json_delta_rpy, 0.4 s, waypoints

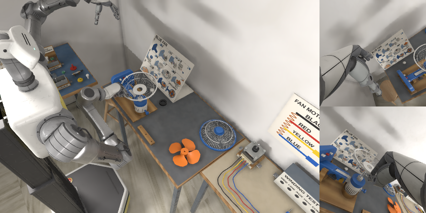R 437 91 1028, 49 0 -87, 87 2 49, 0, tips 18 44 133, 18 55 135, 7 49 68, -11 47 60. L 529 385 1314, 0 0 -100, -100 0 0, 104, tips 9 10 133, 25 -112 135, 7 -113 135, -11 -113 131. Base. Camera 122 -718 1959, 36 52 -77, 83 -56 1

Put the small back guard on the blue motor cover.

{"right": {"position": {"x": 1.6, "y": 4.4, "z": -23.7}, "rotation": {"roll": -1.1, "pitch": 5.4, "yaw": -0.1}, "thumb": {"thumb_x": 4.0, "thumb_y": 40.0, "thumb_z": -24.0}, "index": {"index_x": 10.0, "index_y": -47.0, "index_z": -34.0}, "middle": {"middle_x": 0.0, "middle_y": -0.4, "middle_z": 0.3}, "ring": {"ring_x": 0.0, "ring_y": -0.7, "ring_z": 0.3}}, "left": {"position": {"x": 0.4, "y": 0.4, "z": -0.2}, "rotation": {"roll": 0.0, "pitch": -0.1, "yaw": 0.0}}, "base": {"forward": 0.0, "left": -0.1, "turn_left": 0.0}}
